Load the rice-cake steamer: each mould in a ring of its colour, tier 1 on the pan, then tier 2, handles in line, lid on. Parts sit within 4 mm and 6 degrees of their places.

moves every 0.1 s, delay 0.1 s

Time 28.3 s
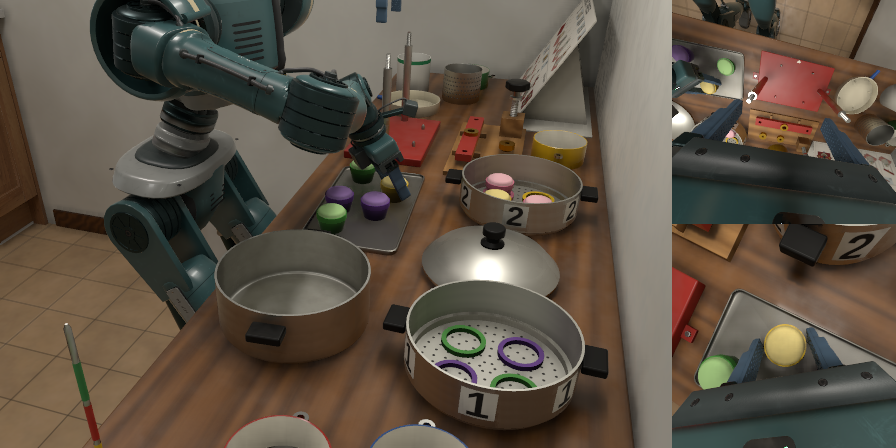C530 R524630521542589517537501407056e489565440 L524565587499600500532500595110e495519655

hold
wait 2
R501495500
R504488500
R514477499
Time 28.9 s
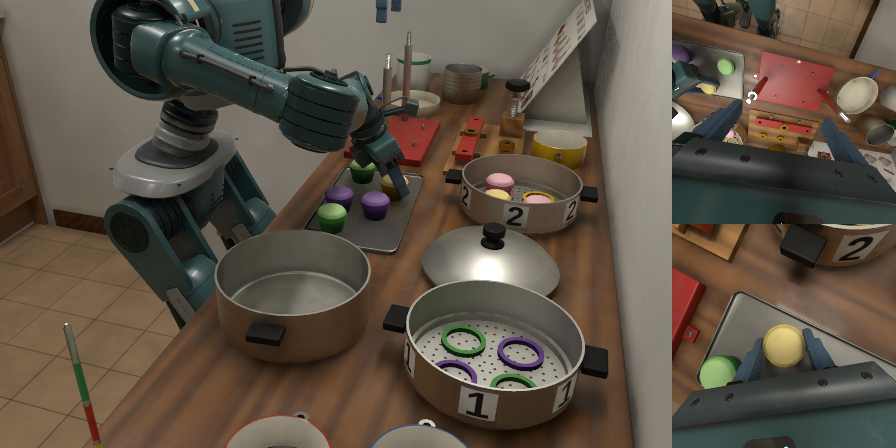C530 R525628521542589517537500407051e490564440 L524565587499600501532500595110e495519655

R527469499
R544465498
R556467498e509477512
R563476498
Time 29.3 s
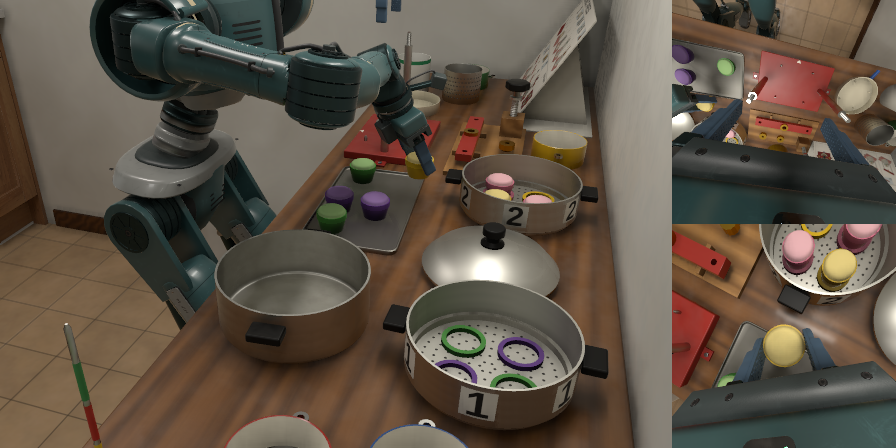C530 R538616520542589517537500407051e491558440 L524565587499600501532500595110e495519655

R565486498
R566495497
R565500497
R562502498
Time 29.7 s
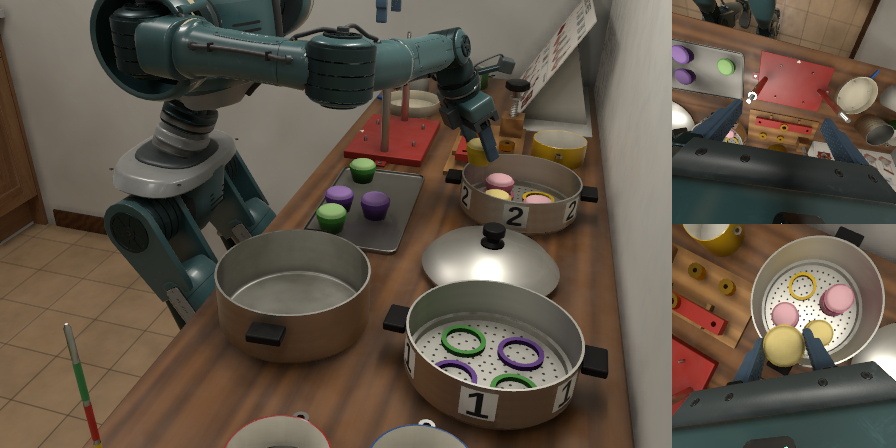C530 R569611518542589518537501407051e498555453 L524565587499600501532500595110e495519655

R559503498499500499500
R548504498
R535503499
R519502499
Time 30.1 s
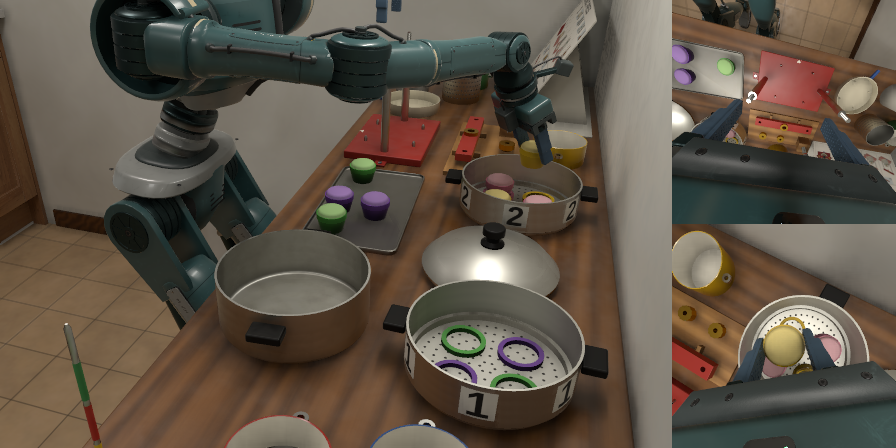C530 R589611518542589517537500407051e502558466 L524565587499600501532500595110e495519655

R507502499
hold
hold
hold
R500507500
